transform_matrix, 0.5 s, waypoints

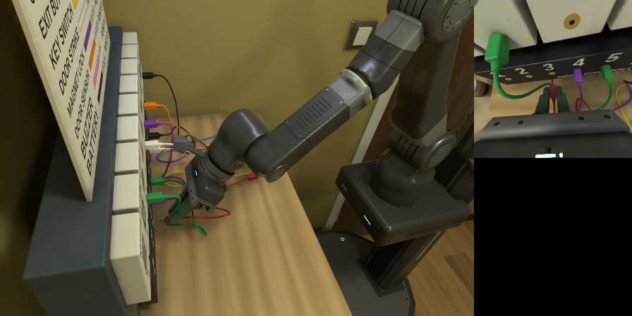R 709 59 88, 62 6 -78, -7 -99 -13, 13. Camera 746 486 643, -26 -69 -68, -96 29 7
matrix: 0.784 -0.071 0.617 0.709 -0.133 -0.990 0.056 0.059 0.607 -0.126 -0.785 0.088; gripper: 0.013

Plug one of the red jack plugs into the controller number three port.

matrix: 0.767 -0.076 0.637 0.718 -0.141 -0.989 0.052 0.058 0.626 -0.130 -0.769 0.088; gripper: 0.000
